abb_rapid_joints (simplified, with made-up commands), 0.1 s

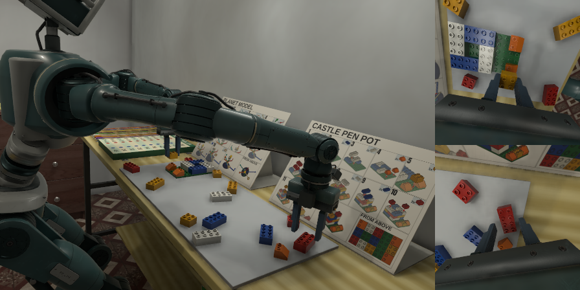R joints 94 63 -111 53 -78 77 -30, 491 -571 52, -1 0 -100, 33 -94 0, 48. L joints 88 25 -94 102 88 -81 -17, 427 42 77, 0 -7 -100, -100 5 0, 30. Torso joints 307. Base. Camera -106 -1029 441, 55 80 -26, 83 -55 8
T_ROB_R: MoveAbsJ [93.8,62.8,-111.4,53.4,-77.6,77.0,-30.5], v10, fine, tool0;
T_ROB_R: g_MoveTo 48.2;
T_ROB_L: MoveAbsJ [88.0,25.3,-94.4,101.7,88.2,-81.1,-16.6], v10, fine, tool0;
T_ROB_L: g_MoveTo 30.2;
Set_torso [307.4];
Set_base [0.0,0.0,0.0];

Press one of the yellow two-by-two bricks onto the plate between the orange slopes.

T_ROB_L: MoveAbsJ [86.6,22.2,-93.5,100.6,87.5,-79.4,-13.1], v200, fine, tool0;
T_ROB_L: g_MoveTo 0.4;
Set_base [-0.1,-0.1,0.0];
